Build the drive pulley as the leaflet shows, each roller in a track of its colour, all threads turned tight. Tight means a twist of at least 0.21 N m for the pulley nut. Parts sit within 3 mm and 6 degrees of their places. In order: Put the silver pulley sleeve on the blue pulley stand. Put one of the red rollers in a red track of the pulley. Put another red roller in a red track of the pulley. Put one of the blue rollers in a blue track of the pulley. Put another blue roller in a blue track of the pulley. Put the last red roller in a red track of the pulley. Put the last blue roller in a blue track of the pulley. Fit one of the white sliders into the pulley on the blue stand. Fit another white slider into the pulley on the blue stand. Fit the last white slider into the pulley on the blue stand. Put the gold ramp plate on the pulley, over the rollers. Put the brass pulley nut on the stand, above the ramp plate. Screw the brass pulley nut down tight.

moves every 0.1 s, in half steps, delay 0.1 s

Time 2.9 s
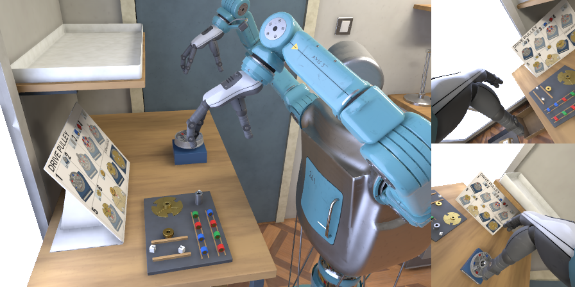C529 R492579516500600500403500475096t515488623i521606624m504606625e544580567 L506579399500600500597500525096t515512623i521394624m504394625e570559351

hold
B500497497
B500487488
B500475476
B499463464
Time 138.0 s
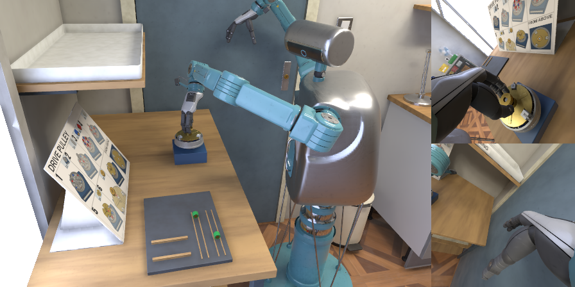C529 R530579632500600500402500520096t515488623i521606624m504606625e600580654 L478642536500600500515500599025t514475624i524435626m507435626e515588498

L497498501502598501500t501493499i499503499m499502498e488458426
L499500502502604501500t501488498i499504499m499504498
L502500501500604500500i499505499
L501500498501602498500t500489497i499506498m500506498
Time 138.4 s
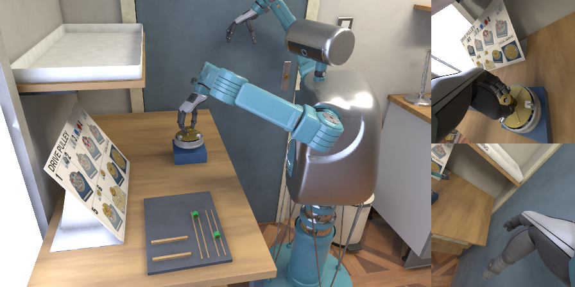C529 R530579632500600500402500520096t515488623i521606624m504606625e600579654 L477642536500600500571500571024t516475624i524436625m506436625e512582484

L501500498501602498500t499489498i499507498m500507498
L501500498500602500500
L501500498500602500500m500506498
L501500498499602497500e501526415
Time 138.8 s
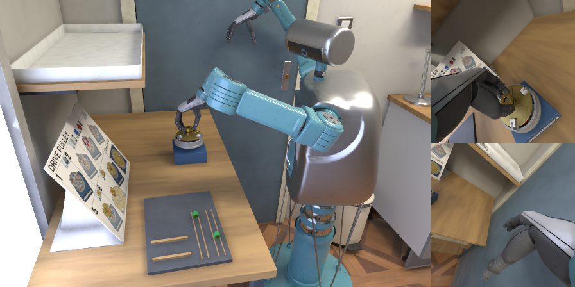C529 R530579632500600500402500520096t515488623i521606624m504606625e600580654 L477642536500600500599500512023t516474624i524436625m506436625e510582464

L501500498499602497500
L501500498501600498500e504530438
L499500497503596499500t497490497
L499500497501592498500
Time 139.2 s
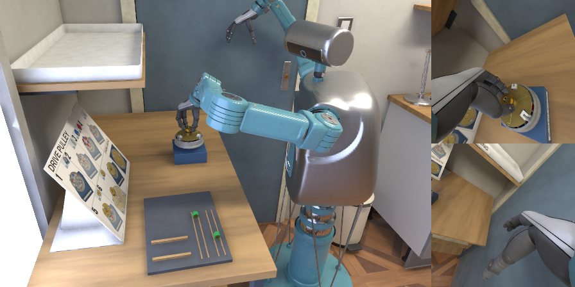C529 R530579632500600500402500520096t515488623i521606624m504606625e599580654 L477642536500600499574499433023t516473624i524436625m506435626e510588448

L498500499501590498500
L497500498501590498500e484566516
L498500496501594498500t499494499i500503499m500504499
L497500498499598497500t500499500i500501500m500501500
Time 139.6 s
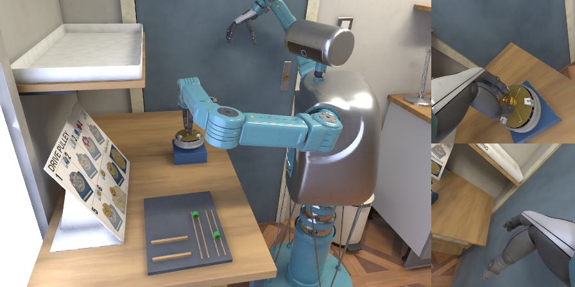C529 R530579632500600500402500520096t515488623i521606624m504606625e600580654 L478642536499600500516500401023t515474624i524436625m506435626e508599447

L498500499499586497500t500501500i500499500m500499500
L503502499499556497500t500502500i499500500m500498500
L503502499500526500500t500503500i499499500m500497500
L501502498500510500500t500503500i500498500m500497500
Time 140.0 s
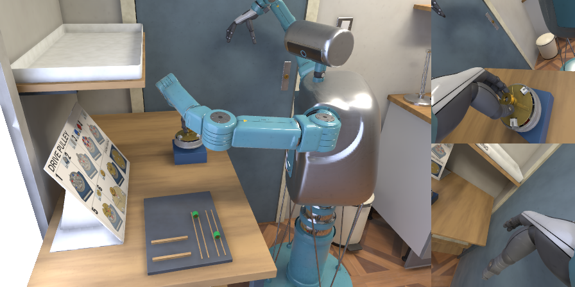C529 R530579632500600500402500520096t515488623i521606624m504606625e599580654 L477642536500600500461500408025t515474624i524434626m506434626e505605459

L500500500t500503500i500496500m500496500
hold
Lt500501500i500497500m500497500
hold
